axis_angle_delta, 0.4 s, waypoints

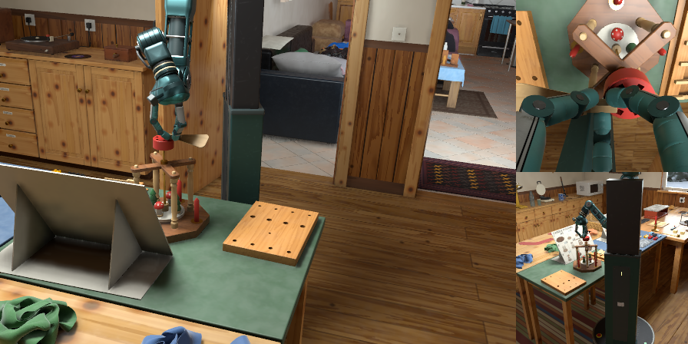R 121 358 1057, -4 -3 -100, 53 -85 1, 12, tips 0 -13 152, 12 7 152, -14 8 152. Base. Camera 137 1682 1502, -17 -91 -38, -98 17 5

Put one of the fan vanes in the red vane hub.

position: 0.0 0.0 -0.2; gripper: 0.0; thumb: 0.0 0.1 -0.1; index: -0.2 0.1 -0.1; middle: 0.7 -0.5 -0.3
base: 0.0 0.0 0.0
